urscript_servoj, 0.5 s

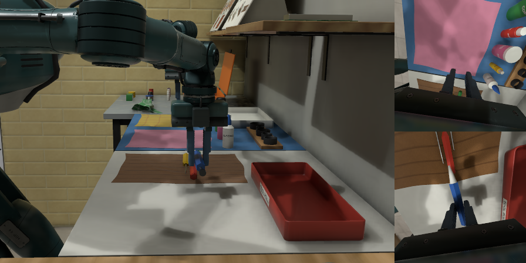R joints 91 28 -99 96 -90 82 -25, 464 -92 69, 0 0 -100, 100 4 0, 18. L joints 94 65 -93 105 91 -90 -51, 444 324 122, 1 1 -100, 100 -3 1, 23. Torso joints 323. Base. Camera 413 -948 315, 5 98 -21, 100 -5 1
servoj([1.5882, 0.4958, -1.7219, 1.6781, -1.5717, 1.4271, -0.4286]) # right
rq_move(213) # right
servoj([1.6395, 1.1321, -1.6179, 1.8334, 1.5903, -1.5734, -0.8973]) # left
rq_move(201) # left
set_torso([0.323])
set_base([0.000, 0.000, 0.0000])

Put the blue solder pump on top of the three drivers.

servoj([1.5631, 0.0871, -1.6876, 1.3805, -1.5533, 1.4596, -0.2729]) # right
rq_move(236) # right
set_base([0.000, 0.000, -0.0001])
